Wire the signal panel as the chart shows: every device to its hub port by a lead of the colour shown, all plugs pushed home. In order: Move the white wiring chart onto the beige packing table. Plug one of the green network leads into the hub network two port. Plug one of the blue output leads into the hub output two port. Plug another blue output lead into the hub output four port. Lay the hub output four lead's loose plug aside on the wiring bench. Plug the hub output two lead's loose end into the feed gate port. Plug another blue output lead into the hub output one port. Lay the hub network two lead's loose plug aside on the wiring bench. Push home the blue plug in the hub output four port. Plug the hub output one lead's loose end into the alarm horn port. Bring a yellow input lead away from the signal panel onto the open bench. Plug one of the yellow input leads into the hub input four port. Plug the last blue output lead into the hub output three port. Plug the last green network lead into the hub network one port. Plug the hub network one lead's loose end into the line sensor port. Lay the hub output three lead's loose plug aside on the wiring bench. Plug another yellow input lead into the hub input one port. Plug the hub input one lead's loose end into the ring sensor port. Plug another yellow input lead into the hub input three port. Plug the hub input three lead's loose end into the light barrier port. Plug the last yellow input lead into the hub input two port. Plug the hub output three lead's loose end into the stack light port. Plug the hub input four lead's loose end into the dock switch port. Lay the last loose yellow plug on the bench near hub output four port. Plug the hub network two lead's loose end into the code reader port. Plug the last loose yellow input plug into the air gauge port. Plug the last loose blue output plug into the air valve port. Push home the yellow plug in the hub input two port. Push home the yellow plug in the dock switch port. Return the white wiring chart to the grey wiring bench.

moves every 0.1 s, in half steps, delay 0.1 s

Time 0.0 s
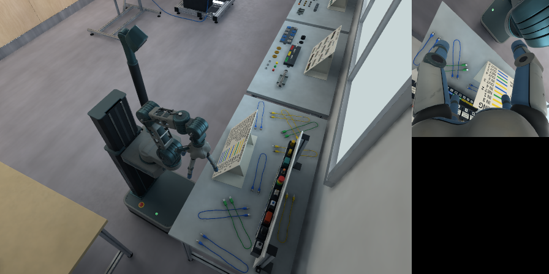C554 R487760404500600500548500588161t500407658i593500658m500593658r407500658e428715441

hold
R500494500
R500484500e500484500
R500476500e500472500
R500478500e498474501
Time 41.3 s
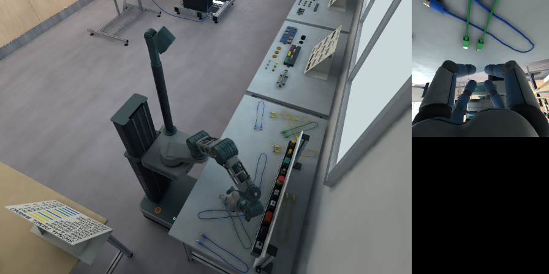C554 R524819380464577553411455506033t500474657i526500657m500525657r474500657e516731399

R499532498510534505500
R501542496512528504500
R503546497512520504500
R502532499508510504500
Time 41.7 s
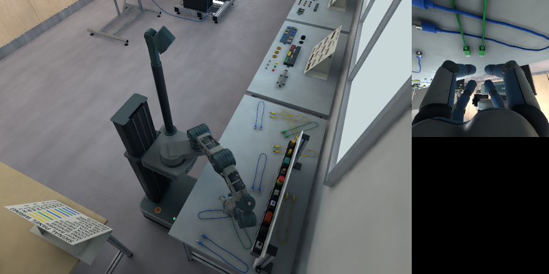C554 R524826380475571566416450522033t500474657i526500657m500525657r474500657e515751398

hold
hold
hold
hold
hold
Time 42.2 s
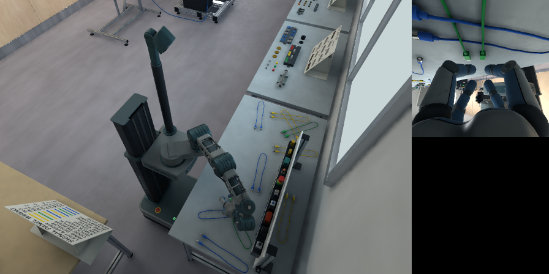C554 R525829380476569568417449523033t500474657i526500657m500525657r474500657e516756396

hold
R499498498
hold
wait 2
R497516503509500501500
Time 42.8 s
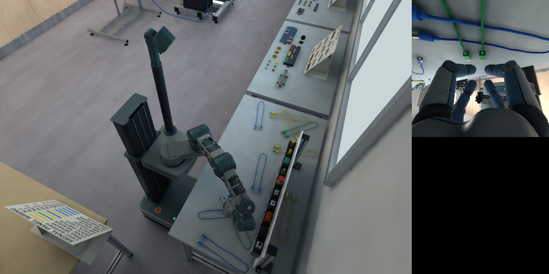C554 R524829380476569568417449523033t500474657i526500657m500525657r474500657e516756396

R492532507516498505500
R491538505519498506500
R493534504515500506500
R495528504507500502500
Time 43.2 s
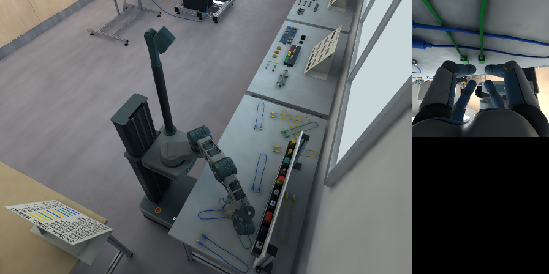C554 R523834381473562574419444517033t500474657i526500657m500525657r474500657e517761392

R498522501
R500518500500500500500
R500514500
hold
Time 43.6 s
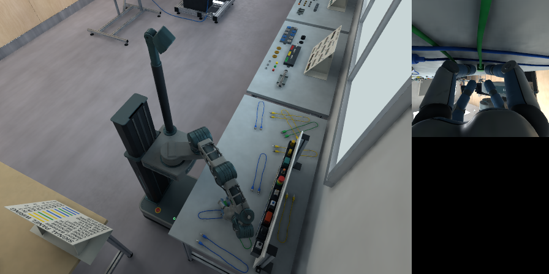C554 R523839382473559576419443515033t500474657i526500657m500525657r474500657e517766390

R498504501
hold
hold
Ri502500501
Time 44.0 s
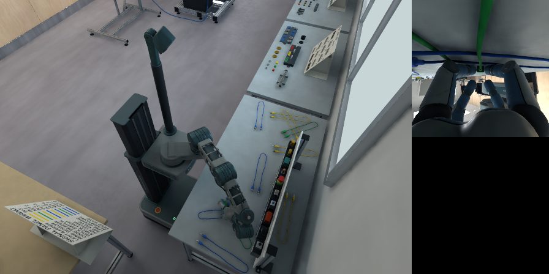C554 R523839382473559576419443515031t500475657i525500657m500525657r474500657e517766390

R500506500t500498501
R500510500
Ri503500501
Rt500496502i504500502
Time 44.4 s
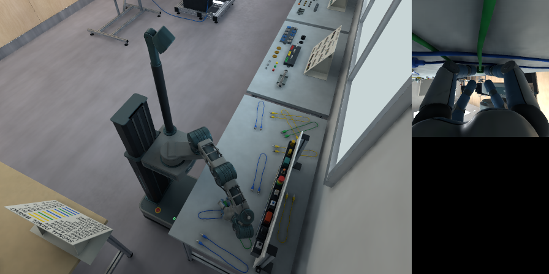C554 R523840382473559576419443515030t500476657i524500657m500525657r474500657e518767390

Ri505500502
hold
Rt500495502i506500502
R498504501t500494502
R498500501t500502501i499500501m500495500r505500500
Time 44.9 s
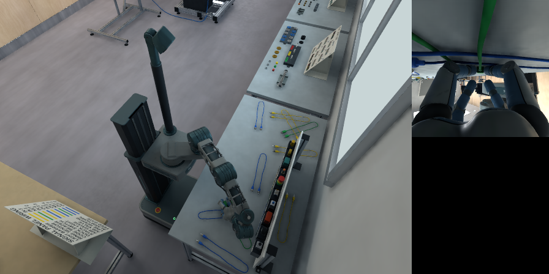C554 R523840382473559576419443515030t500476657i524500657m500525657r474500657e518767390

Rt500503501i497500501
R499504498t500505500m500495500r505500500
R501504497t500501500i499500500m500495500r505500500
R501506497t500502499i499500500m500498500r502500500
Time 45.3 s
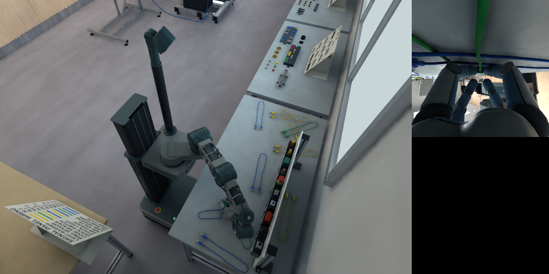C554 R523840381473559576419443515023t500479658i522500658m500521657r479500657e517766389

Rt500505498i494500498m500495498r504500498
Rt500508497i490500496m500492496r508500496
Rt500510496i487500494m500489494r511500494
Rr508500496
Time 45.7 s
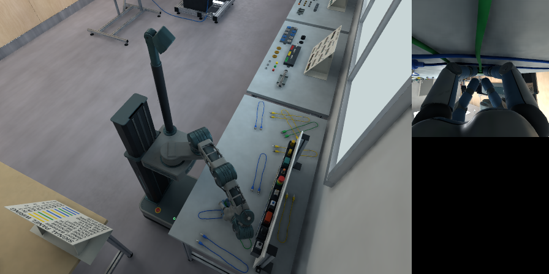C554 R523840381473559576419443515015t500480657i520500657m500514655r485500655e518767389

hold
Rm500497499
hold
hold
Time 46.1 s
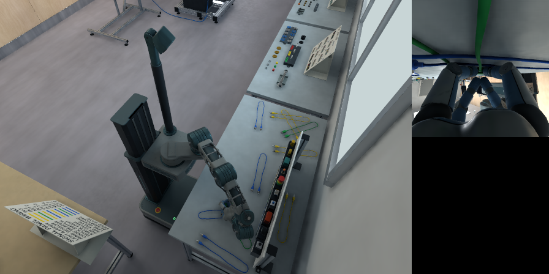C554 R523840381473559576419443515012t500480657i520500657m500511653r488500653e518767389

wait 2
R500496500
R500490500
R501478504490500495500t500508497i489500496m500499500r501500500e492478528
R502466506479500492500t500505498i493500497m500503501r498500501
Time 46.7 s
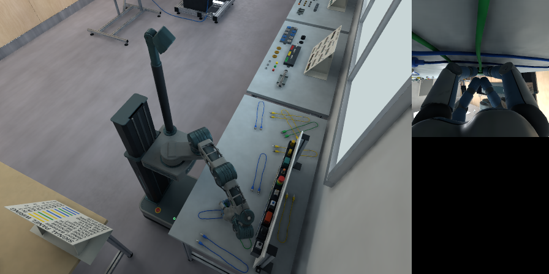C554 R523839381473559576419443516011t500480657i520500657m500511653r488500653e517766389

R504458511469500489500i493500497r497500501
R508456510466498488500i493500497r498500501
R508458510473486488500i491500496m500500499r500500501
R509464509480474492500t500506497i490500495m500498499r502500499
